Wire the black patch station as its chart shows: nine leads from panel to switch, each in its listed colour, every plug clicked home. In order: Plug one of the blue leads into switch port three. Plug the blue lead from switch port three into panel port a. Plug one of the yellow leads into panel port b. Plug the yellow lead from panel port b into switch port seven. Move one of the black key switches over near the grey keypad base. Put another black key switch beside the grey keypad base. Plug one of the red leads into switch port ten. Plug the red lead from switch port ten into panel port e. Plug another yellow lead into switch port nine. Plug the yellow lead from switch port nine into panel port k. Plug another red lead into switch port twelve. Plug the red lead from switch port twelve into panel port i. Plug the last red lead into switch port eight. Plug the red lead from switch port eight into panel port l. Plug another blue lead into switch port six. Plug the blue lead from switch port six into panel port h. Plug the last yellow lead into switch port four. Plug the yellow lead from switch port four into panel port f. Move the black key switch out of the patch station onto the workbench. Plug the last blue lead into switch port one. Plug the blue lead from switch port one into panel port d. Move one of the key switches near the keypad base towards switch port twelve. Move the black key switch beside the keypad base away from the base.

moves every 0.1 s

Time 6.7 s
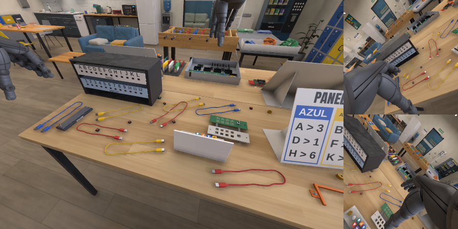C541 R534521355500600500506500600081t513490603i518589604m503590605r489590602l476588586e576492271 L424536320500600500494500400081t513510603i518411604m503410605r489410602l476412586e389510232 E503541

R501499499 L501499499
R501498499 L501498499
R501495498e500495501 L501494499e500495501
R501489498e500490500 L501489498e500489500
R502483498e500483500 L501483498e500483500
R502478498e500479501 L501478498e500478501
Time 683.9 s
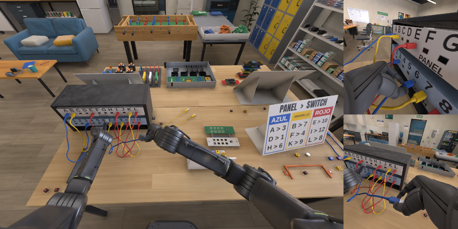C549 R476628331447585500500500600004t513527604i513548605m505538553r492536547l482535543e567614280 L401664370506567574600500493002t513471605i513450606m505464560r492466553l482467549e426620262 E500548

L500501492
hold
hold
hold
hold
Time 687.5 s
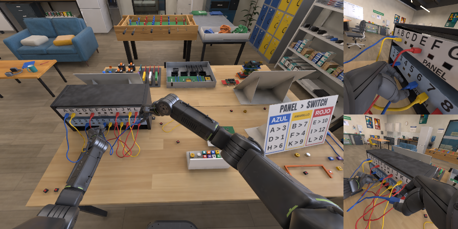C549 R465627356450583475455500589004t513527604i513548605m505538553r492536547l482535543e557597297 L400661366512558581599500486012t512478604i512443605m506463561r492466554l482467548e422621255 E500548

R498497505501497501500 L497481472i500501500r499500505
R501499500 L497477467r500500502
L499473466500502500500t500503500i500497500r500500499
L512471474500508500500t500504500i500496500e476491470
L527470484499515501500i500495500e473487480
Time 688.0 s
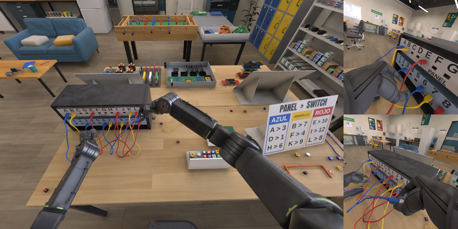C549 R465626357450583474454500589004t513527604i513548605m505538553r492536547l482535543e555596299 L401651354516558580598500481016t512481604i513441605m506463562r492466556l482467550e415620240 E500548

L541469492499521501500i500498500e471483488
L550467495498525501500e469479494
L554464495498527500500e467476500
L555463495498528500500e467473505
L554464494499528501500e468472511
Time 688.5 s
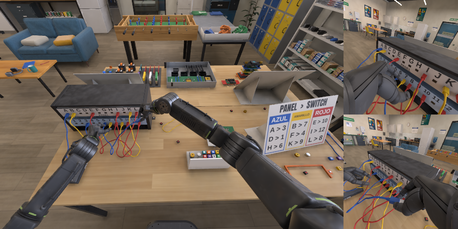C549 R465627357450583474454500589004t513527604i513548605m505538553r492536547l482535543e555596299 L423636352543560568585500447018t512482604i513439605m506463562r492467556l482467550e402612237 E500548

L552465495499527501500
L548467495499525501500
L544469496499523501500
L539473497499520501500
L534477497499518501500
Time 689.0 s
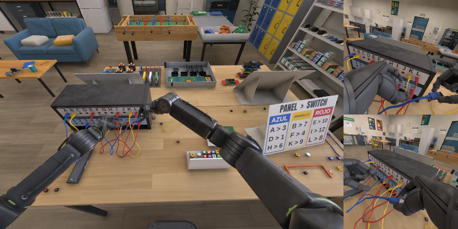C549 R465626357450583474454500589004t513527604i513548605m505538553r492536547l482535543e555596298 L444623349561562548562500422018t512482604i513439605m506463562r492467556l482467550e392602244 E500548

L529480498499515501500
L524483498500513500500
L516488498500508500500
hold
hold
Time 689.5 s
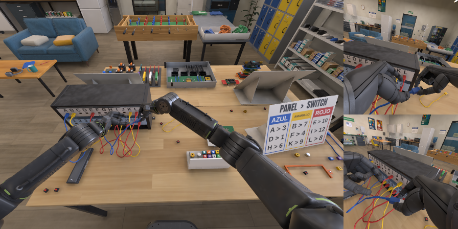C549 R465626357450583474454500589004t513527604i513548605m505538553r492536547l482535543e555596298 L451618348567563539550500414018t512482604i513439605m506463562r492467556l482467550e390598249 E500548

hold
hold
Rt502516495
hold
R502499498 L502498500
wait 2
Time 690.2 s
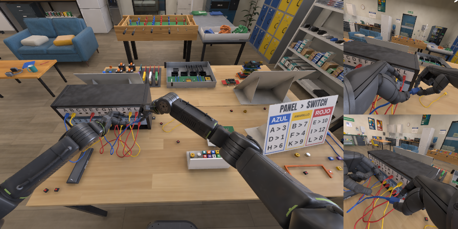C549 R465626357450583474454500589003t513527604i513548605m505538553r492536547l482535543e555596298 L452618349567563539550500414018t512482604i513439605m506463562r492467556l482467550e390598250 E500548

hold
L509505503500501500500
L516512507
L522517511500502501500
L523519511e520516515
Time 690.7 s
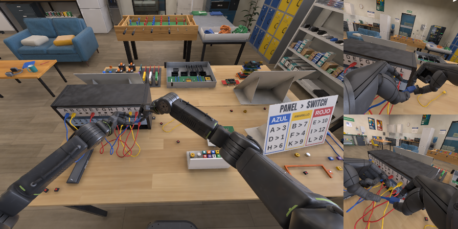C549 R465626357450583474454500589003t513527604i513548605m505538553r492536547l482535543e556596298 L457622352568563538549500413018t512482604i513439605m506463562r492467556l482467550e394602252 E500548

L519517509
L514514506
L508508502
hold
hold
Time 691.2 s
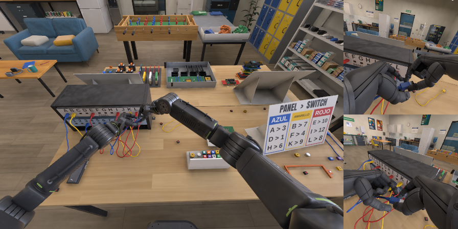C549 R465627357450583474454500589003t513527604i513548605m505538553r492536547l482535543e555596298 L461627354567564538549500413018t512482604i513439605m506463562r492467556l482467550e399606255 E500548

Lt500497500i500502500
Lt500495500i500504500
Li500504500
L501499499t500496500i500505500
Lt500497500i500505500
Lt500497500i500505500
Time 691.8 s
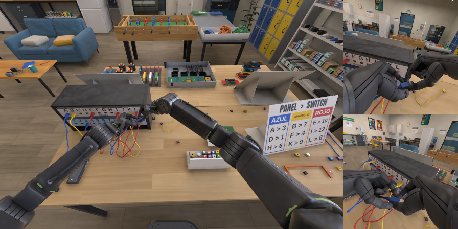C549 R465627357450583474454500589003t513527604i513548605m505538553r492536547l482535543e555596298 L461627354567564538549500413009t513476604i513445605m506463562r492467556l482467550e399606255 E500548

Lt500497500i500505500
Lt500497500i500505500
Lt500496500i501505500
Lt500496500i500500499
Lt500497499i501505498r500500499
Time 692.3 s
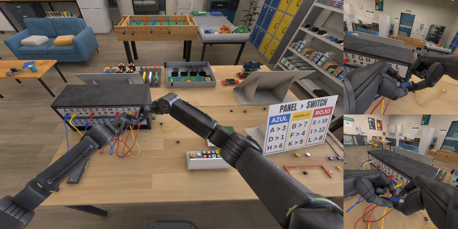C549 R465627357450583474454500589003t513527604i513548605m505538553r492536547l482535543e555596298 L461627354567564538549500413005t513473605i513449606m506463562r492467556l482467550e399606255 E500548

Lt501493498i502510497m500501498r500500498l500500498
Lt501489496i502514496m500500497r500500497
Ll501500498
Lt501489496m500500497r500500497l501499498
Lm500500497
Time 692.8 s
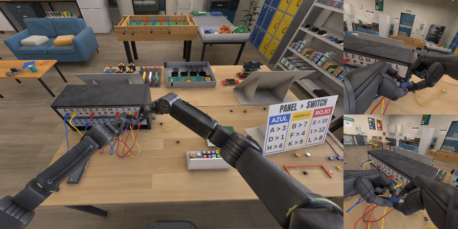C549 R465627357450583474454500589003t513527604i513548605m505538553r492536547l482535543e555596298 L461627354567564538549500413003t513472604i513450606m506463559r492467552l483467547e399606255 E500548

Lr500500498l500500498
Lm500500497r500500498l500500498
hold
Lt501489497m500500498r500500498l500500498
Rt502512496i502489496 Lm500500498r500499498l500499498
Rt500504499i500496499
Rt500499500i500501500
Rt500499500i500501500 Li502513495m500499498r500499499l500499499
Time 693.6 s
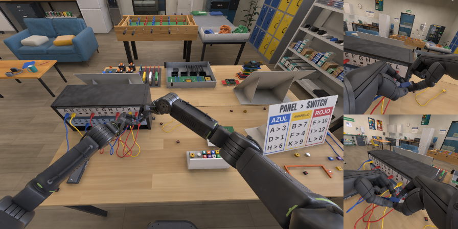C549 R465627357450583474454500589005t513526604i513549605m505538553r492536547l482535543e555596298 L461627354567564538549500413003t513472604i513451606m506463554r492466548l482466543e399606255 E500548

Rt500498500i500502500
Rt500498500i500502500
Rt500496500i499504500
Li502512496r499499499
Ri500503500m500500501r500500501
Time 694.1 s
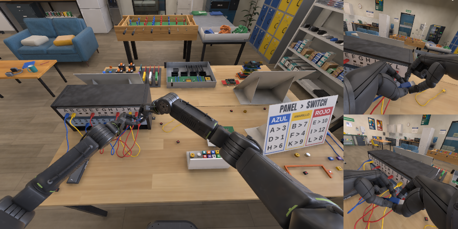C549 R465627357450583474454500589011t513522604i513553605m505538553r492536547l482535543e555596298 L461627354567564538549500413004t512473604i513451605m506462552r492465547l482465543e399606255 E500548

Rt500501500i500503500m500501503l500499503
Rm500499506r500498505
R503496499m500499503r500499503l500498505
R505493500m500498504r500498505
R508488502m500499503r500499504l501499503
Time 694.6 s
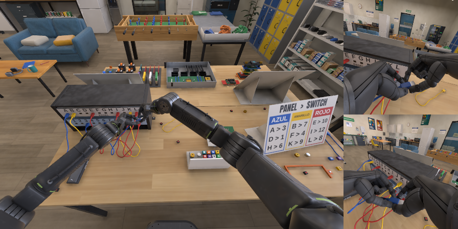C549 R466626357450583474454500589011t513523604i513556605m505537558r492535551l482533548e556596298 L461627354567564538549500413004t512473604i513451606m506462552r491464547l482465542e399606255 E500548

R510484503m500500504r500499504 L500499499500499500500
R514478505m500500502r500500502l501500501e510488508 L493500500500494501500
R517472507m500500502 L485502500499488501500
R521467509m500500501r500500501 L477503501498482502500t503488496
R522464509 L472504501498477503500
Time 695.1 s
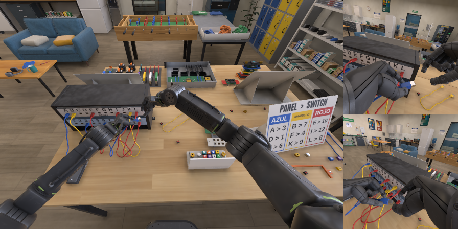C549 R471616360450583475454500589011t513523604i513556605m505536562r492534555l482533550e561591301 L456628355562565544558499419004t512473604i513451606m506462552r491464547l482465542e401608253 E500548

R517474506 L466505503498472503500
R509486503 L461506503497467503500e521517499
L457506504496465503500
L456506505496464503500
L459506505496466503500
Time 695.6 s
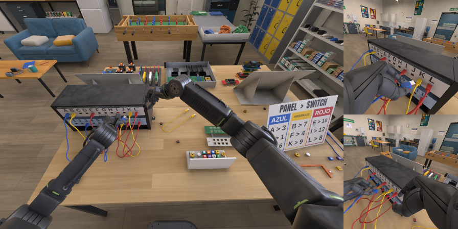C549 R475610362450583474454500589011t513523604i513556605m505536562r492534556l482533550e563588303 L438631358534569564589499454004t514472604i513451606m506462552r491464547l482465542e409615253 E500548

L463505505496468503500e529513515
R501499498 L468503505497472502500e538516514
L472503504497476501500e553521511
L476504502497479501500e557520510
L480504501497483501500t500488496e552514511
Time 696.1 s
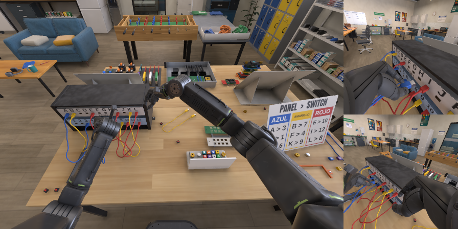C549 R475610362450583474454500589011t513523604i513556605m505536562r492534556l482533550e563589302 L422633360506573568600499492004t514472604i513451606m506462552r491464547l482465542e426622257 E500548

L488503500498488501500e534507509
hold
hold
hold
hold
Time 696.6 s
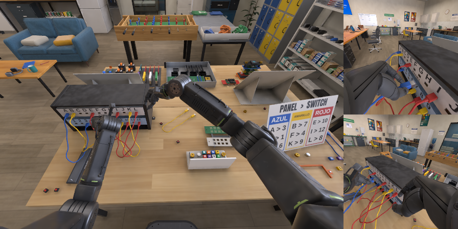C549 R475609362450583474454500589011t513523604i513556605m505536562r492534556l482533550e563588302 L419634360498574567600500503003t513472604i513451606m506462552r491464547l482465542e434624259 E500548

L500503505499500500500
L500507512
L499511518498501500500
L499512520498501500500
L499511518498501500500
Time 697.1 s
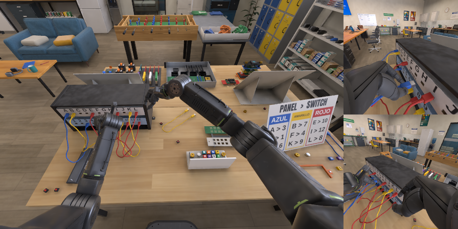C549 R475610362450583474454500589011t513523604i513556605m505536562r492534556l482533550e563588302 L418638366499576565600500502003t513472604i513451606m506462552r491464547l482465542e435622264 E500548

L500509513
L500504507499500500500
hold
hold
hold
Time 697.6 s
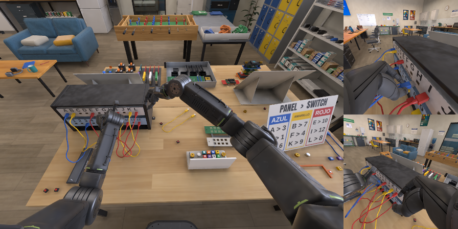C549 R475609362450583474454500589011t513523604i513556605m505536562r492534556l482533550e563589302 L418640370499577564600500502003t513472604i513451606m506462552r491464547l482465542e436621267 E500548

hold
hold
L501500501
L501501503501501500500
L501500505
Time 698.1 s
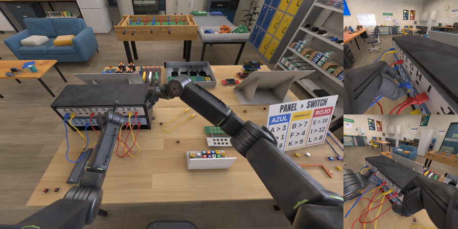C549 R475609362450583474454500589011t513523604i513556605m505536562r492534556l482533550e563589302 L418640370499577564600500502003t513472604i513451606m506462552r491464547l482465542e436621267 E500548

L501499505
L501499504
L501499503
L501499503
L500499502
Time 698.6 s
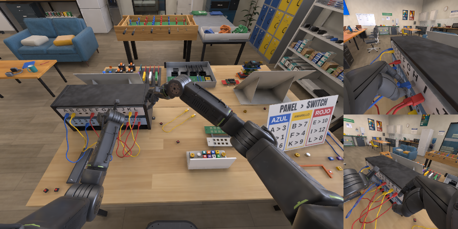C549 R475609362450583474454500589011t513523604i513556605m505536562r492534556l482533550e563589302 L418641372499576565600500501003t513472604i513451606m506462552r491464547l482465542e437620269 E500548

L501499502
L501499503
Lt503489496
hold
hold
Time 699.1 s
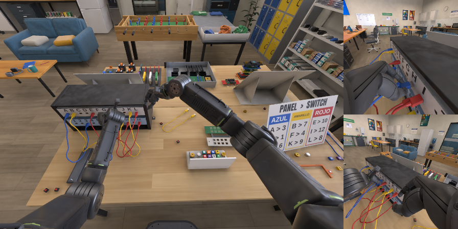C549 R475609362450583474454500589011t513523604i513556605m505536562r492534556l482533550e563589303 L418640374499576565600500501003t512472604i513451606m506462552r491464547l482465542e437620271 E500548

hold
hold
L502500501t503486496i503515494
L502500502t504479492i504522490m500500501l500500501
L502500503t505477490i505524488
L502500504t504476490i504525488
